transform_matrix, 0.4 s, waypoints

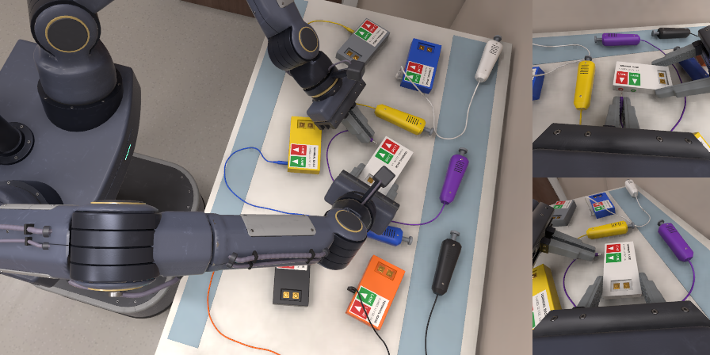R 665 112 820, 25 74 -62, 95 -32 0, 59. L 627 201 817, 74 -23 -63, -30 -95 0, 5. Base. Camera 550 -233 1626, -9 34 -94, 96 28 1
right matrix: 0.201 0.946 0.253 0.665 0.591 -0.323 0.739 0.112 0.781 0.001 -0.624 0.820; gripper: 0.059
left matrix: 0.602 -0.301 0.740 0.627 -0.188 -0.954 -0.235 0.201 0.776 0.002 -0.631 0.817; gripper: 0.005
base: 0.000 0.000 0.000

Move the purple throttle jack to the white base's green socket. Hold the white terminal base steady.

right matrix: 0.200 0.947 0.250 0.665 0.593 -0.320 0.739 0.112 0.780 0.000 -0.626 0.820; gripper: 0.050
left matrix: 0.596 -0.316 0.738 0.621 -0.199 -0.949 -0.245 0.181 0.778 0.000 -0.629 0.817; gripper: 0.000
